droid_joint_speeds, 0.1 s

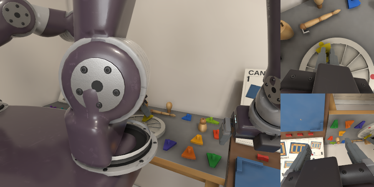R joints 75 5 40 122 85 40 19, 270 -412 158, 64 6 -76, -10 100 -1, 94. L joints -21 47 36 60 58 12 -80, 590 -53 48, 40 -34 -85, -71 -71 -5, 12. Torso joints 696. Base. Camera -139 -314 383, 89 36 -29, 37 -93 -2

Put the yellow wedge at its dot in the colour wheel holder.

[-0.01, 0.00, 0.00, 0.00, 0.01, 0.00, 0.00, 0.00, 0.02, 0.05, -0.12, 0.10, -0.07, 0.08, 0.09, 1.00, 0.000, 0.000, 0.000, 0.00]
